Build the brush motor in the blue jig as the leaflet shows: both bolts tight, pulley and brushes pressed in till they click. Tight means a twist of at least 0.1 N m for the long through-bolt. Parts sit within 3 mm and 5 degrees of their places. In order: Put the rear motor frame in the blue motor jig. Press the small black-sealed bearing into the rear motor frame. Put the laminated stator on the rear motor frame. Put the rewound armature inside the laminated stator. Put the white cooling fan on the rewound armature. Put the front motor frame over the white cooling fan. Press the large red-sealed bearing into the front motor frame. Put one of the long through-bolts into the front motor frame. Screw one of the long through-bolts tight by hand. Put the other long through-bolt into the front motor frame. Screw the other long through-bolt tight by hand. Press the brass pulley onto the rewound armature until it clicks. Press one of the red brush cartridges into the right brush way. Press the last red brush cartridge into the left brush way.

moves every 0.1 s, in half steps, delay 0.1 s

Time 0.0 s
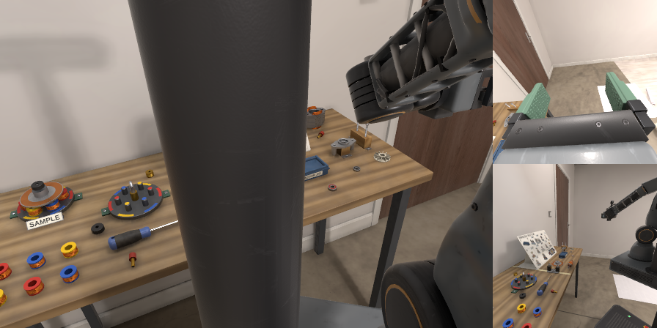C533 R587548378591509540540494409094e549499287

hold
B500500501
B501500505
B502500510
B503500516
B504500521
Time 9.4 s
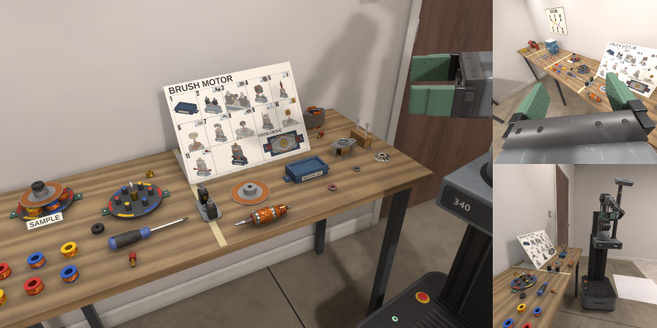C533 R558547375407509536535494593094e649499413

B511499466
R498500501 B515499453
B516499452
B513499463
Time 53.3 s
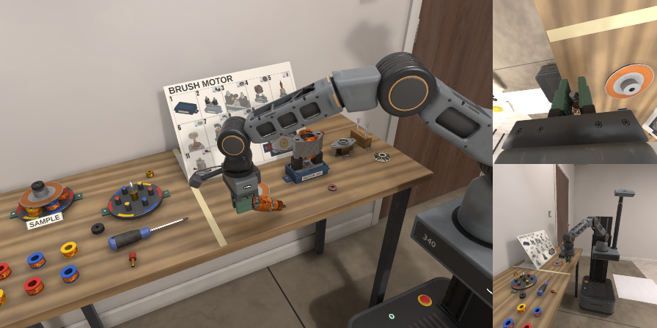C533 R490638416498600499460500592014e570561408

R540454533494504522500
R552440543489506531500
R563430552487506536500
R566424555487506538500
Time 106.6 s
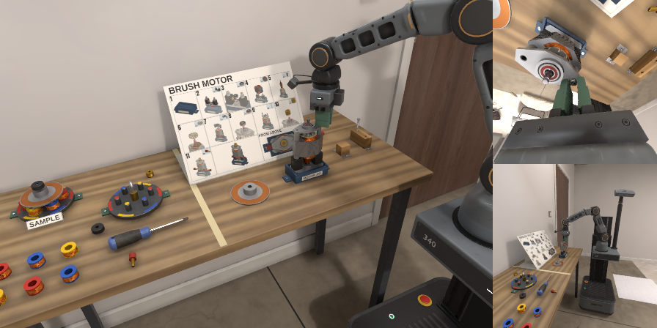C533 R547615475500600500541500591016e608536424

R501498513499382503500
R499500513499380503500
R497500514499378503500
R492500512500378500500
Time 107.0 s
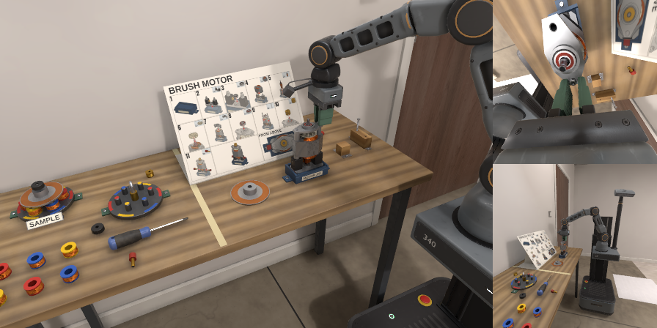C533 R547615477499600499459500591014e607537425

R490502508500378500500
R490504506498386501486
R493502503498428501500
R496500502500472500500
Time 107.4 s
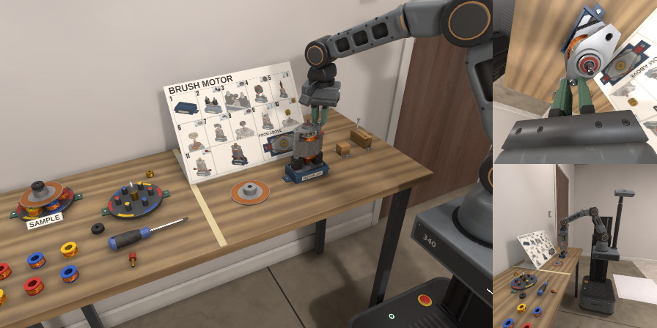C533 R545615479500600500405500531014e605538427

hold
hold
hold
R500500500501510502500
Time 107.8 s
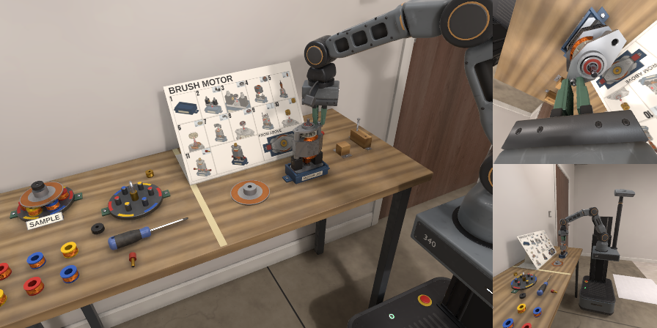C533 R545615479500600500403500526009e605538427

R504500498501550502500
R508500494500596500500
R510500492502618499500
R507500491502622499500
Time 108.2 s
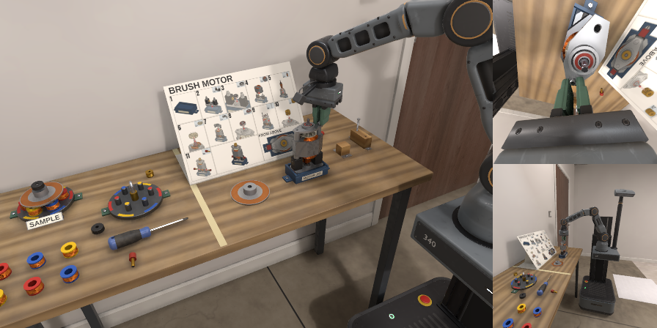C533 R547615479500600500425500566009e606538426

R504500488501622497500
R501500487501622497500
R498500486502622499500
R497500488502614499500
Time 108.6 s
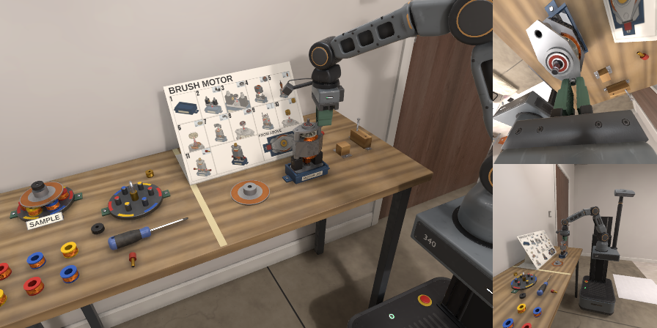C533 R548615476500600500505500600009e607536425

R497500493500572500500
R497500497500528500500
hold
hold
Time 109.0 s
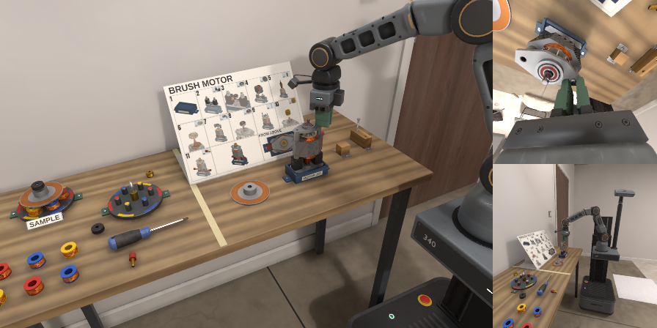C533 R547615474500600500547500588009e608536424

R498500501500498500510
R498500501500498500504
R498500501500490500500
R500498506498450501500
R503496512498406501500
R502498514498382501500
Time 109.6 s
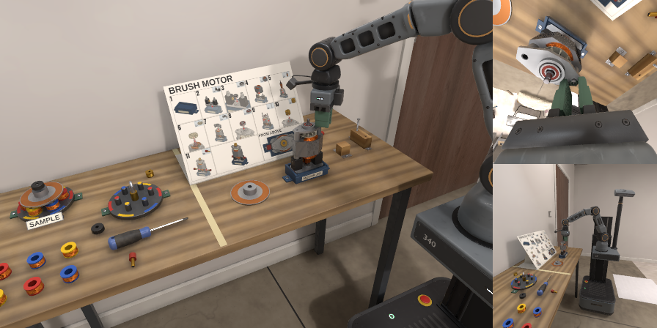C533 R547615475500600500533500594013e608536424

R499500513498378501500
R495502513499378503500
R492500512499378503500
R490502508498378501500
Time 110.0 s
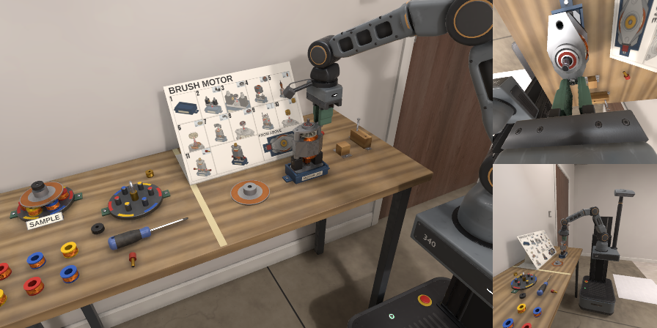C533 R547615478500600500449500586013e607537425

R490502508500386500486
R493502505501428502500
R498500501500472500500
hold
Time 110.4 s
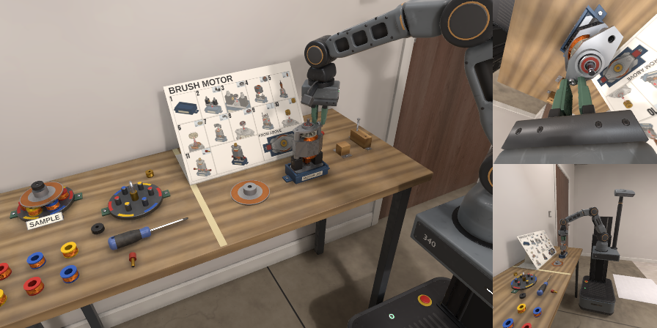C533 R545615480500600500404500528013e605538427

hold
hold
R500500500500510500500
R503500497500550500500
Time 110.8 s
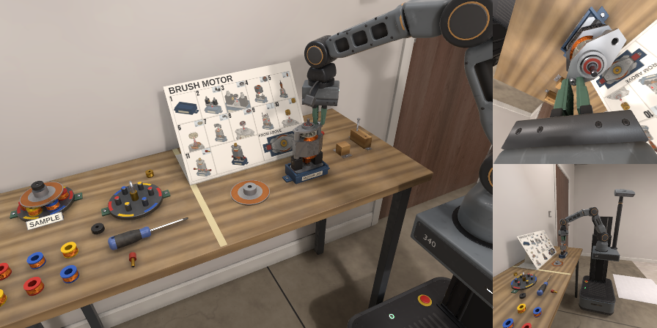C533 R545615479500600500404500526009e605538427

R507500495500594500500
R507500491502618499500
R506500489502622499500
R504500488502624499500
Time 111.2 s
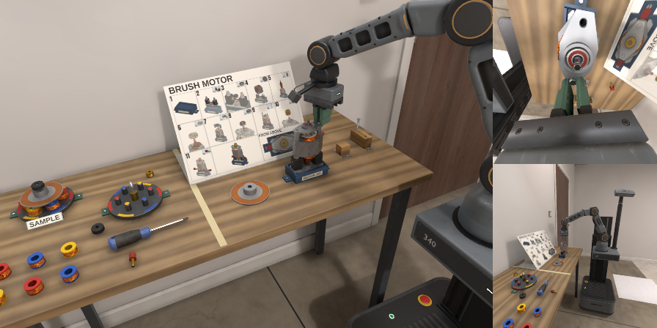C533 R547615478500600500441500581009e606537426

R501500487502624499500
R497500486502624499500
R495500487502616499510
R495500493502574499504
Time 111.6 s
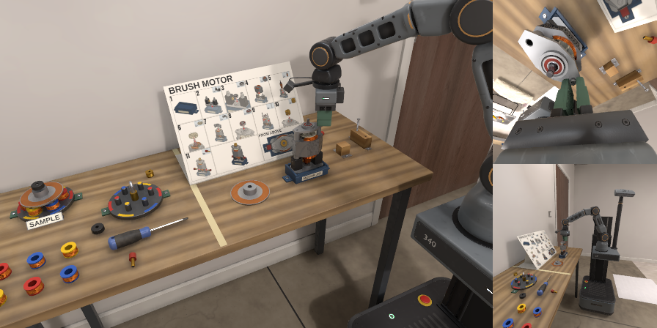C533 R548615475500600500526500597009e608536424

R497500499500520500500
R499498507498456501500
R500496511498406501500
R501498513498384501500
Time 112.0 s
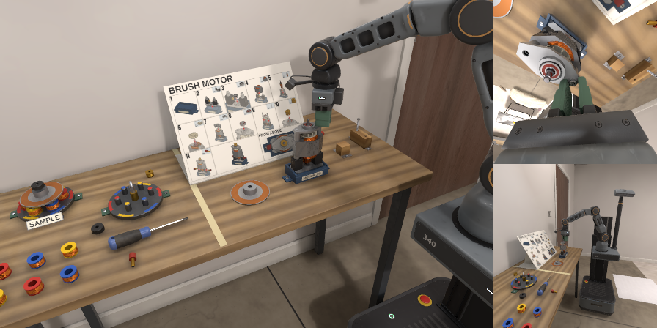C533 R547615476500600500523500597013e608536424

R499500513499380503500
R496502512499378503500
R494500511499378503500
R491502510500378500500
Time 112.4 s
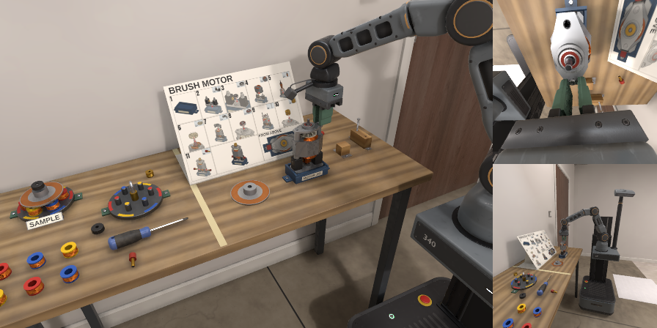C533 R547615478499600500440500580013e607537425

R488502507500386500487
R491502504498426501500
hold
hold
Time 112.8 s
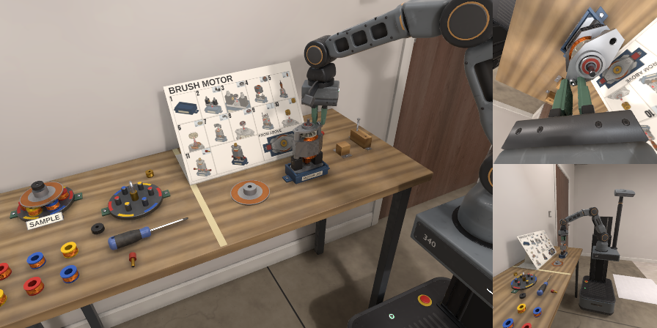C533 R545615479500600499403500526010e605538427

hold
hold
R500500500502508499500
R504500498502550499500
R509500496502596499500
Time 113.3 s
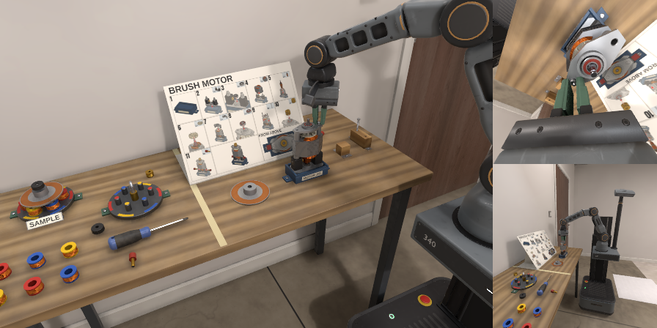C533 R545615479500600499404500527009e605538427

R510500492502620499500
R507500491502624499500
R504500490502624499500
R502500488502624499500
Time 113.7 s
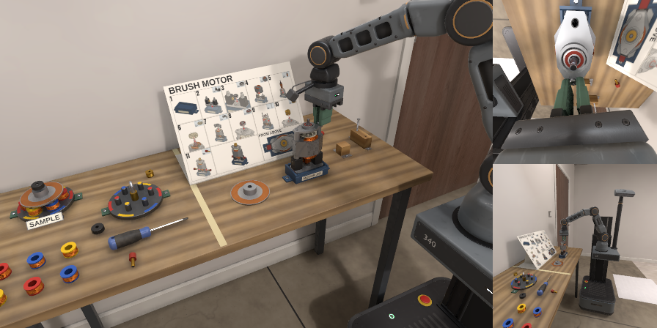C533 R547615478500600499450500587009e607537425

R499500487502624499500
R497500488501616497510
R497500493502574499504
R497500499502520499500
